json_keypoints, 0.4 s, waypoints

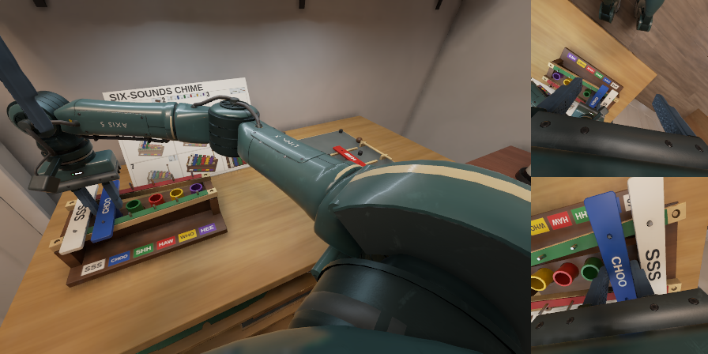R 567 -71 103, 0 0 -100, 40 92 0, 34. L 352 -2 369, 0 0 -100, 0 100 0, 110. Base. Head -48 38. Camera 87 -64 440, 52 -59 -62, -75 -67 0
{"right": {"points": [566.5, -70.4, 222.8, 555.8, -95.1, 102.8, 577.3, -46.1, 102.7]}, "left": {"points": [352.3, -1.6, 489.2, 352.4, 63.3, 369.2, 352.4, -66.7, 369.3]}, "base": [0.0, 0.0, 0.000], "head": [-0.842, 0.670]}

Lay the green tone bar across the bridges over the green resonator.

{"right": {"points": [566.6, -70.3, 222.7, 552.8, -102.0, 102.8, 580.4, -39.2, 102.6]}, "left": {"points": [352.6, -1.5, 489.3, 352.6, 63.5, 369.2, 352.7, -66.5, 369.3]}, "base": [-0.1, -0.1, 0.000], "head": [-0.840, 0.669]}
